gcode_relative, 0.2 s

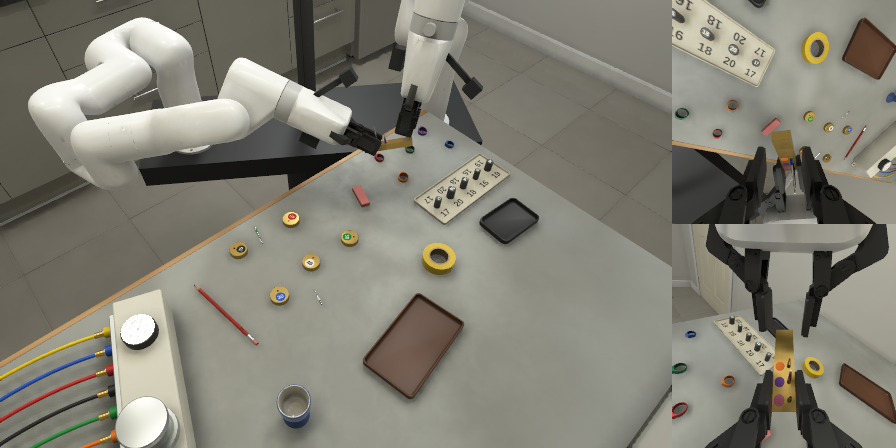R 428 81 161, 36 87 -34, 91 -25 34, 22. L 433 154 209, 25 -20 -95, 85 -41 32, 37. Camera 1107 -63 757, -63 8 -77, 12 99 0

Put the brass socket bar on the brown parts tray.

T1 G91 G1 X0.0 Y0.0 Z0.0 A0.0 B0.0 C0.0 S0.0
T2 G91 G1 X0.3 Y-5.6 Z-8.2 A2.1 B-2.1 C7.5 S36.7
